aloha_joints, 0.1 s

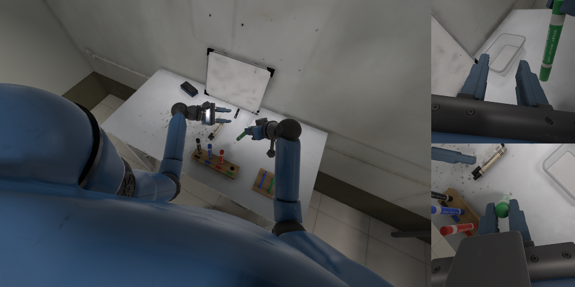R joints -22 13 107 22 -88 -20, 535 57 969, 33 53 -78, 76 -64 -11, 19. L joints 20 9 91 69 -81 75, 582 178 952, 51 -80 -33, -83 -34 -45, 39. Torso joints 695. Base. Camera 91 27 1603, 45 19 -87, 40 -92 0
[0.346, 0.156, 1.589, 1.202, -1.422, 1.316, 0.41, -0.383, 0.227, 1.876, 0.379, -1.530, -0.358, 0.20, 0.695, 0.000, 0.000, 0.000]

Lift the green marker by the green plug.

[0.255, 0.092, 1.671, 1.175, -1.342, 1.377, 0.41, -0.322, 0.223, 1.840, 0.471, -1.387, -0.355, 0.00, 0.695, 0.000, 0.000, 0.000]
